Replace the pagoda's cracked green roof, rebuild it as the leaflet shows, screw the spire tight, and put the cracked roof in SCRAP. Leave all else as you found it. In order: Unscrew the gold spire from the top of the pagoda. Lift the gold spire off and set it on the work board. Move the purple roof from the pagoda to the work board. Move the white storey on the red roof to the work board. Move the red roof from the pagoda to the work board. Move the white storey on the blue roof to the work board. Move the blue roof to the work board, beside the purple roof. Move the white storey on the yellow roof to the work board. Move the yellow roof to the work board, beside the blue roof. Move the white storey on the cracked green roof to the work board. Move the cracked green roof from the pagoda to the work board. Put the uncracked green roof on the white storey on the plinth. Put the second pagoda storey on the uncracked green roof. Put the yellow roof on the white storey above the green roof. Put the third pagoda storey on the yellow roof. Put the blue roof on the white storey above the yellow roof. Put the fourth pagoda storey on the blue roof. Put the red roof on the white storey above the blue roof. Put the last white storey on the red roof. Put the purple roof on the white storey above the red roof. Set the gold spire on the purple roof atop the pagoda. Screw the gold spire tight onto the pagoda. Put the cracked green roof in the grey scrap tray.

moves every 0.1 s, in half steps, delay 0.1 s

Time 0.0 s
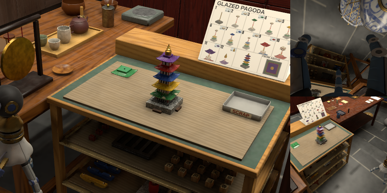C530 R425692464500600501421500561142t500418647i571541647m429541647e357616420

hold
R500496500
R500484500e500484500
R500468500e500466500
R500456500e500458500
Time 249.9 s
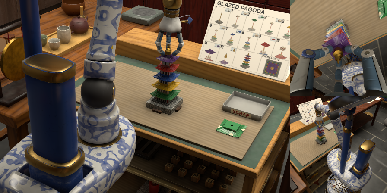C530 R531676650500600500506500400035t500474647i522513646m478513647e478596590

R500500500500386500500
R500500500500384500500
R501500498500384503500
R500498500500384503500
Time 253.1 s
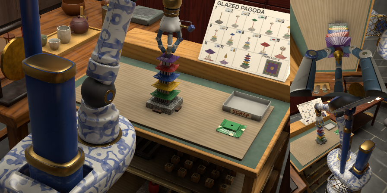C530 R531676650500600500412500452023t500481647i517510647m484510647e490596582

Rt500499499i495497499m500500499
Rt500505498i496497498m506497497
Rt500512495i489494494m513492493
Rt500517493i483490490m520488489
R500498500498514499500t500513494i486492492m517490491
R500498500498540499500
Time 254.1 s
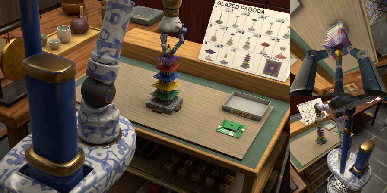C530 R531676650500600500402500522019t500482647i516508646m485510647e488595583

R500500500500616500500t500517492i479490488m521485487
R500498500498616499500m521485486
R500498500500618500500
R501500498500618500500m520485487
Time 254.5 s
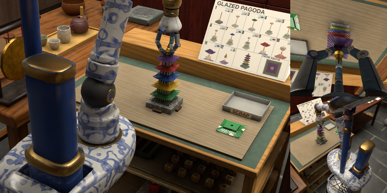C530 R531676650500600500446500584019t500483646i515508646m485510647e487595584

R501498498500616500500
R500498500498616499500
R501500498500616500500
R501500498500616500500
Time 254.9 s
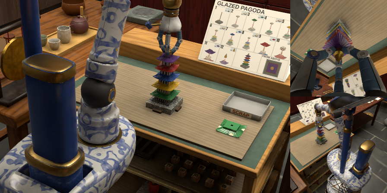C530 R531676650500600500541500591019t500483647i515508646m485510647e485596586

R501498498498616499500
R501498498498616499500i479491488m520484486
R501500498501618498500
R501500498501618498500
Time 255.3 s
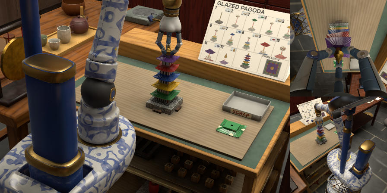C530 R531676650500600500593500536019t500483647i515508646m485509647e483596587

R501498498500616500500
R501498498500616500500
R500500497498616499500
R500500497498616499500
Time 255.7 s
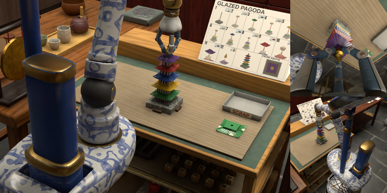C530 R531676650500600500581500441018t500483647i515508646m485509647e481596589

R500498497498616499500i479492488
R500498497500616497500
R500500497501604498500e484504510
R500500497500584500500
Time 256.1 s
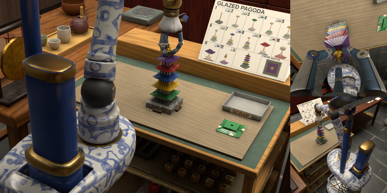C530 R531676650500600500517500402019t500483647i515508646m485509647e479596590

R498498499498554499500
R498498499498524499500
Rt500514493i482494491m517486489
Rt500516492i480493489m519485487
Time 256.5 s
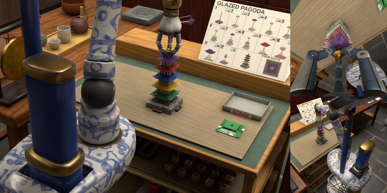C530 R531676650500600500483500401019t500483647i515508646m485509647e477597591

Rm520485487
Rt500509496i489496495m511492494
Rt500501500i500499500m501500500
Rt500499500i501500500m499501500
Rt500499500i501501500m499501500
R500500500t500498499i501501499m498501499
Rt500498499i502502499
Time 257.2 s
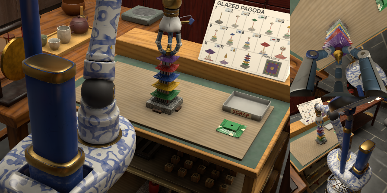C530 R531676650500600500484500401023t500480647i517509647m483510647e477597591

Rt500493499i506504499m494503499
Rt500495500i505504500m495503500
Ri504502501
hold
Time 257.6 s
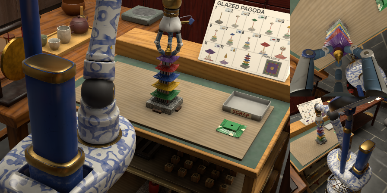C530 R531676650500600500484500401035t500474647i522513646m478512647e477597591

R500500500500484500500
R500500500502460501500
R501500498502430501500
R500500500500404500500
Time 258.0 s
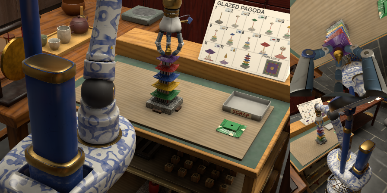C530 R531676650500600500514500401036t500474647i523513647m478513647e478597590

R500498500500388500500
R500498500499384502500
R500500500499384502500
R500500500502384501500
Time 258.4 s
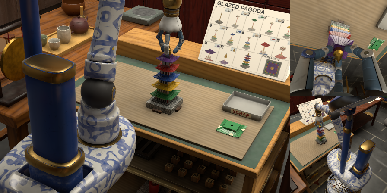C530 R531676650500600500578500437036t500474647i523513647m478513647e480596589

R501500498502384501500
R501498498500384500500
R500500500500384500500
R499500502499384502500
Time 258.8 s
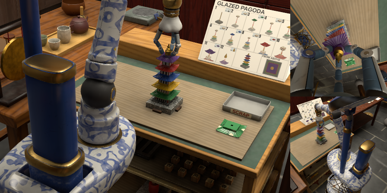C530 R531676650501600500595499532036t500474647i523513647m478513647e483596587

R500500500499384502500
R500500500499384502500
R500498500502384501500
R500498500502384501500
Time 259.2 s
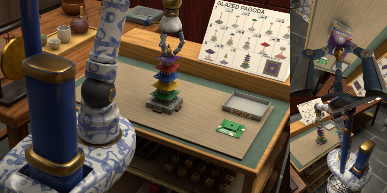C530 R531676650500600500535500594036t500474647i523513647m478513647e485596585

R501500498500384500500
R500500500499384502500
R500500500499384502500
R500500500500384500500
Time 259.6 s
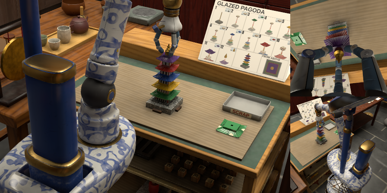C530 R531676650500600500459500591036t500474647i523513647m478513647e486596584

R500500500500384500500
R500498500500384500500
R500500500500384500500
R498500499502384501500
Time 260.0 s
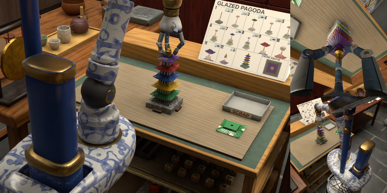C530 R531676650500600500404500526036t500474647i523513647m478513647e488596583

R500500500499396502500
R500498500500416500500
R499500502500446500500
R500500500500476500500
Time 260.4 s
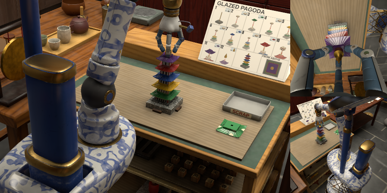C530 R531676650500600500410500457036t500474647i523513647m478513647e490596582

R500500500
hold
hold
Rt500505500i495498500m504498500
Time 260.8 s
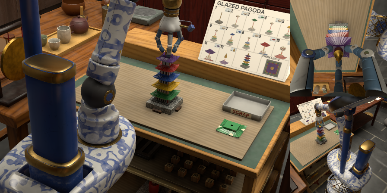C530 R531676650500600500412500452036t500474647i523513647m478513647e490596582

hold
Rt500505500i495497500m504498500
Rt500505500i495497500m505497500
Rt500505500i495497500
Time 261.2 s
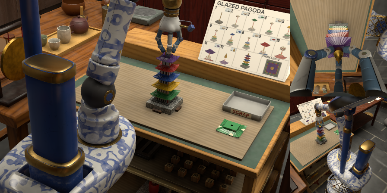C530 R531676650500600500412500452026t500479647i518510647m481511647e490596582

Rt500505500i495497500m505497500
Rt500502499i498499499m502499499
Rt500507496i490494494m509495495
R500500500t500513493i483490489m516491490
Rt500517491i479488486m520488487
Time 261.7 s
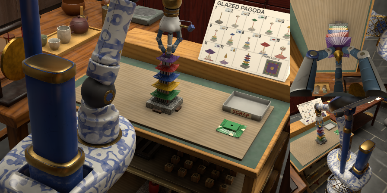C530 R531676650500600500412500452020t500482646i515509647m484509646e490596582

R500498500500514500500t500516492i480488487
R500498500500540500500t500511495i486492492m513492493
R500498500500570500500
R500498500500598500500i484492492m514491492
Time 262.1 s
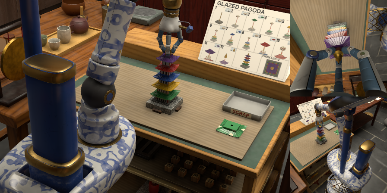C530 R531676650500600500402500480019t500483646i515508646m485509646e490596582

R500498500501612498500t500513494i482491490m516490491
R500498500501616498500t500515493i480490489m518489489
R500498500500616500500i479489488m519488489
R502498501500616500500
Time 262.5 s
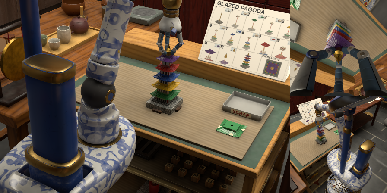C530 R531676650500600501415500552019t500483646i515508646m485509646e488596583

R502498501498616499500
R501498498500616500500
R501498498500618500500
R501498498500618500500
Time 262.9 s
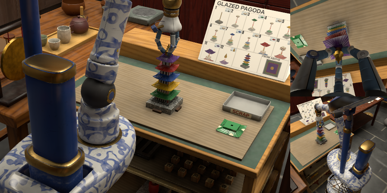C530 R531676650500600500498500600019t500483646i515508646m485510646e486596585

R501498498498616499500
R501498498498616499500
R501498498501616498500e487500510
R501498498501616498500t500515492i479490487m518487488
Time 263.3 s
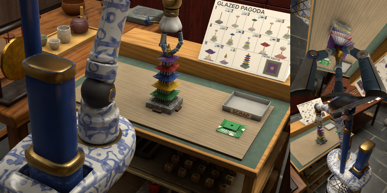C530 R531676650500600500569500572019t500483646i516508646m485509646e485596586

R501498498500616500500
R501498498500616500500
R500498497498616499500
R500498497498616499500
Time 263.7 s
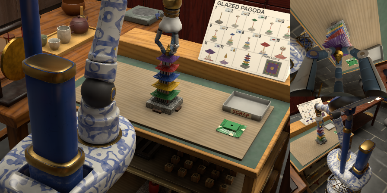C530 R531676650500600500598500482019t500483646i515508646m485509646e482596588

R500498497500616500500
R500498497501616498500
R498498499498616499500
R498498499498618499500i479491488
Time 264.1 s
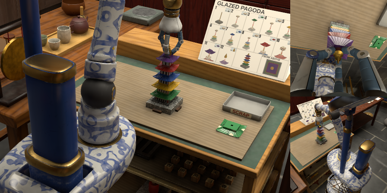C530 R531676650500600500557500418019t500482646i515508646m485509646e480596589

R498498499498604499500
R498498499500582500500
R498498499500554500500
R498498499500524500500
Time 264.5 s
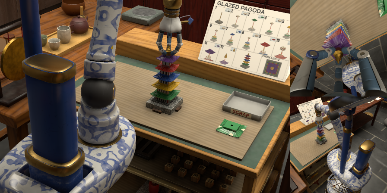C530 R531676650500600500490500401019t500482646i515508646m485509646e478597591

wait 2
Rt500512495i484493492m514490492
Rt500504499i495497498m505497498
Rt500499500i501500500m499500500
Rt500499500i501501500m499501500
Rt500498499i501501499m499501499
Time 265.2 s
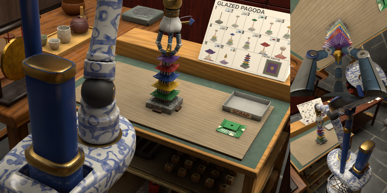C530 R531676650500600500484500401023t500480647i517509647m483510646e478597591

Rt500498499i501501499m498501499
Rt500495500i505503500m495503500
Rt500495500i505504500
Ri504503500
hold
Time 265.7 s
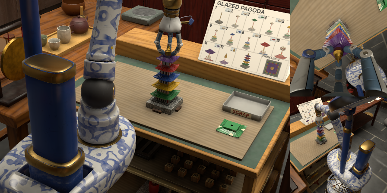C530 R531676650500600500484500401034t500475646i522513646m479512646e478597591

R500500500500496500500
R500500500500474500500
R500500500500446500500
R500498500500416500500
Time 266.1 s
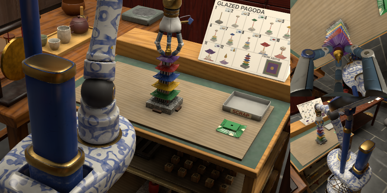C530 R531676650500600500505500400035t500474646i522513646m478512646e478597590

R500498500500394500500
R500500500500386500500
R500500500502384501500
R501500498500384503500
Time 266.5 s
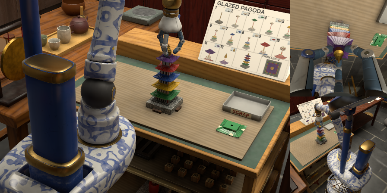C530 R531676650500600500570500429035t500474646i522513646m478513646e480596589

R501498498500384500500
R502498501500384500500
R500500500499384502500
R500500500500384503500
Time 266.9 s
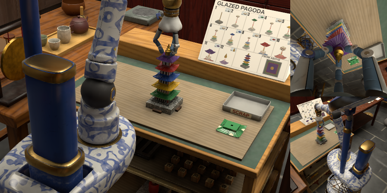C530 R531676650501600500600499510035t500474646i522513646m478513646e482596587

R500500500502382501500
R500500500500382500500
R500500500500384500500
R500500500499384502500
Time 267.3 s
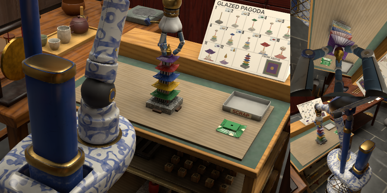C530 R531676650500600500555500584035t500474646i522513646m478513646e484596586

R500498500499384502500
R502498501500384500500
R500500500500384500500
R498500499499384502500
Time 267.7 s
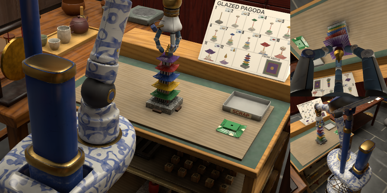C530 R531676650501600500469500595035t500474646i522513646m478513646e486596584

R500500500500384503500
R500500500502384501500
R500500500500384500500
R500498500500384500500
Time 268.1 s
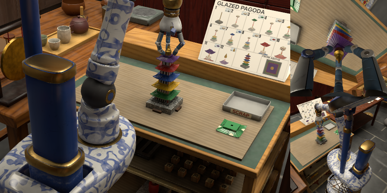C530 R531676650500600500407500537035t500474646i522513646m478513646e488596583

R500500500500388500500
R500500500500406500500
R500498500500430500500
R500500500500462500500
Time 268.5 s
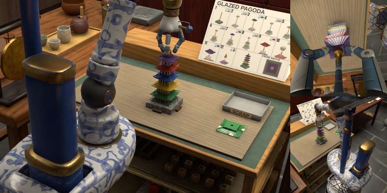C530 R531676650500600500408500462035t500474646i522513646m478513646e490596582

R500500500500488500500
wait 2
Rt500502500i499499500m502499500
Rt500504500i497498500m504498500
hold
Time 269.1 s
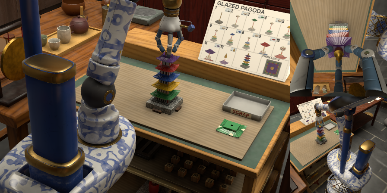C530 R531676650500600500412500452034t500475646i522513646m479512646e490596582

Rt500504500i497498500m504498500
Rt500504500i497498500m504498500
Rt500504500i497498500m504498500
Rt500504501i497498501m500499500
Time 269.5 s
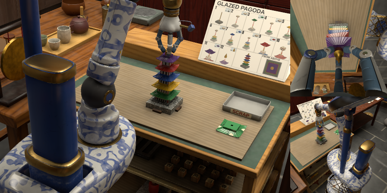C530 R531676650500600500412500452025t500480646i518510646m483510647e490596582

Rt500504500i496498500
Rt500502499i496498499m505497498
Rt500507495i490494494m514492493
R498500499500504500500t500510494i486492492m517490491
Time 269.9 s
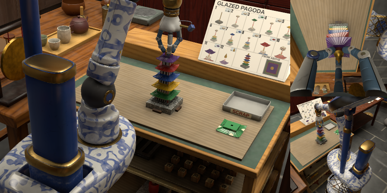C530 R531676650500600500412500452021t500482646i516509647m484510647e490596582

R500500500500526500500
R501498498500556500500i488494493m514492492
R501498498500584500500
R501498498500606500500t500511495i487493493m515491492
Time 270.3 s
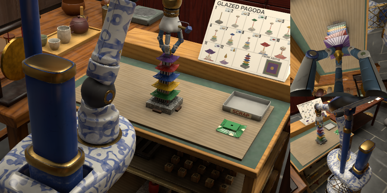C530 R531676650500600500401500489020t500482646i516509646m485509646e490596582

R501498498500616500500t500512495i485492492m516489491
R501498498498616499500t500514493i483491490m518488489e484498510
R500498500498616499500t500514493i482490489m519487488
R500498500500616497500
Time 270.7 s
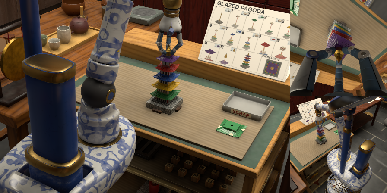C530 R531676650500600500421500562019t500483646i516509646m485510646e488596584

R501498498501616498500
R501498498500616500500
R501498498500616500500
R500498500500616500500
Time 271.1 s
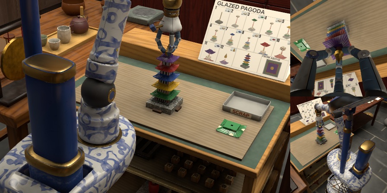C530 R531676650500600500498500600019t500483646i516508646m486510646e486596585

R498498499500618500500m517487489
R500498500498616499500
R500498500498616499500
R500498500501616498500
